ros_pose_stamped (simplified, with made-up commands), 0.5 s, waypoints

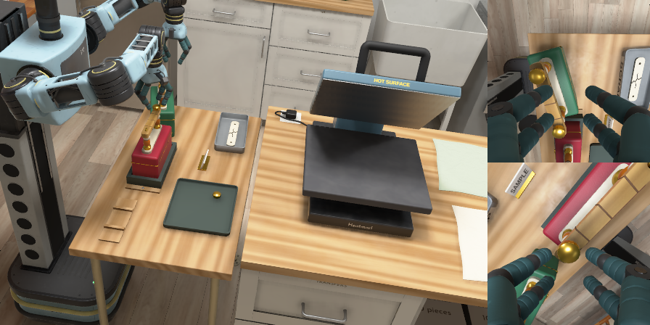R 348 39 214, 1 0 -100, -74 -67 0, 36, tips 18 -26 131, 19 26 131, -19 25 131, -19 -26 131. L 361 268 261, 0 0 -100, 100 -1 0, 35, tips 18 26 131, 19 -25 131, -19 -25 131, -19 25 131. Base. Camera 736 -1334 1090, -4 79 -61, 99 12 9
right_pose: {position: {x: 0.3477, y: 0.0392, z: 0.2144}, orientation: {x: -0.914, y: 0.407, z: -0.003, w: 0.001}}
right_gripper: {position: 0.0361}
right_thumb: {thumb_x: 0.0185, thumb_y: -0.0261, thumb_z: 0.1309}
right_index: {index_x: 0.0186, index_y: 0.0262, index_z: 0.1311}
right_middle: {middle_x: -0.0186, middle_y: 0.0253, middle_z: 0.1307}
right_ring: {ring_x: -0.0186, ring_y: -0.0256, ring_z: 0.1310}
left_pose: {position: {x: 0.3607, y: 0.2678, z: 0.2609}, orientation: {x: -0.710, y: -0.704, z: -0.001, w: 0.000}}
left_gripper: {position: 0.0346}
left_thumb: {thumb_x: 0.0184, thumb_y: 0.0255, thumb_z: 0.1307}
left_index: {index_x: 0.0186, index_y: -0.0252, index_z: 0.1309}
left_middle: {middle_x: -0.0186, middle_y: -0.0252, middle_z: 0.1309}
left_ring: {ring_x: -0.0186, ring_y: 0.0254, ring_z: 0.1310}
base: {forward: 0.0000, left: 0.0000, turn_left: 0.000}

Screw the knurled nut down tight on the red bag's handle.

right_pose: {position: {x: 0.3435, y: 0.0172, z: 0.2149}, orientation: {x: -0.974, y: -0.228, z: -0.002, w: -0.002}}
right_gripper: {position: 0.0359}
right_thumb: {thumb_x: 0.0185, thumb_y: -0.0259, thumb_z: 0.1309}
right_index: {index_x: 0.0186, index_y: 0.0259, index_z: 0.1310}
right_middle: {middle_x: -0.0186, middle_y: 0.0256, middle_z: 0.1308}
right_ring: {ring_x: -0.0186, ring_y: -0.0259, ring_z: 0.1311}
left_pose: {position: {x: 0.3607, y: 0.2676, z: 0.2610}, orientation: {x: -0.710, y: -0.704, z: -0.001, w: 0.001}}
left_thumb: {thumb_x: 0.0184, thumb_y: 0.0249, thumb_z: 0.1306}
left_index: {index_x: 0.0186, index_y: -0.0253, index_z: 0.1309}
left_middle: {middle_x: -0.0186, middle_y: -0.0253, middle_z: 0.1309}
left_ring: {ring_x: -0.0186, ring_y: 0.0250, ring_z: 0.1309}
base: {forward: -0.0001, left: 0.0000, turn_left: 0.000}
